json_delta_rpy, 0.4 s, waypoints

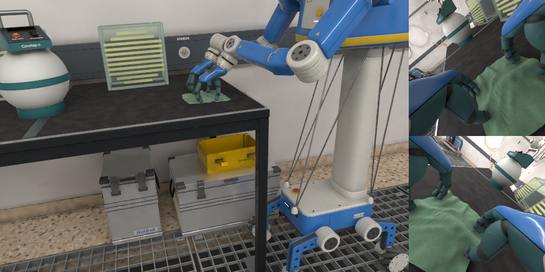R 520 -220 845, 2 10 -99, 100 0 2, 47, tips 15 15 124, 21 78 125, 4 78 125. L 521 -82 845, 1 -11 -99, -100 5 -2, 47, tips 15 -16 125, 21 -78 125, 4 -78 125. Base. Camera 818 1095 1172, -21 -90 -37, -97 25 -6

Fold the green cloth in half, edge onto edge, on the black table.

{"right": {"position": {"x": -0.2, "y": -0.3, "z": -5.4}, "rotation": {"roll": 0.1, "pitch": 0.5, "yaw": -0.2}, "grip": 0.11, "thumb": {"thumb_x": 2.2, "thumb_y": 28.4, "thumb_z": -6.1}, "index": {"index_x": -1.2, "index_y": -18.2, "index_z": -3.2}, "middle": {"middle_x": 0.0, "middle_y": -9.1, "middle_z": -2.0}}, "left": {"position": {"x": 0.3, "y": 0.6, "z": -5.5}, "rotation": {"roll": 0.2, "pitch": 0.1, "yaw": 0.1}, "grip": 0.10, "thumb": {"thumb_x": 2.2, "thumb_y": -28.4, "thumb_z": -7.1}, "index": {"index_x": 0.0, "index_y": 18.2, "index_z": -3.0}, "middle": {"middle_x": 0.0, "middle_y": 10.2, "middle_z": -2.0}}}
